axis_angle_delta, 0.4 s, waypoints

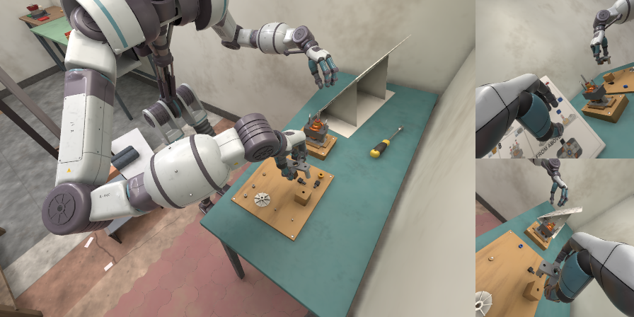R 622 -73 969, 28 7 -96, 0 100 8, 37, tips 21 18 153, 21 97 155, 8 56 78. L 498 394 958, 53 -31 -79, -67 41 -61, 40, tips 21 -28 153, 30 -89 155, 6 -89 154. Base. Camera 802 -479 1524, -48 45 -76, 78 62 -12

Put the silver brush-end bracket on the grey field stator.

right position: -3.1 16.0 4.9; rotation: 0.52 0.85 0.11 6.7; gripper: 2.2; thumb: 0.1 1.9 -0.3; index: 0.2 -2.0 -0.3; middle: 0.0 0.0 0.0
left position: 0.0 0.0 0.0; gripper: 4.1; thumb: 0.0 0.0 0.0; index: 0.0 0.0 0.0; middle: 0.0 0.0 0.0
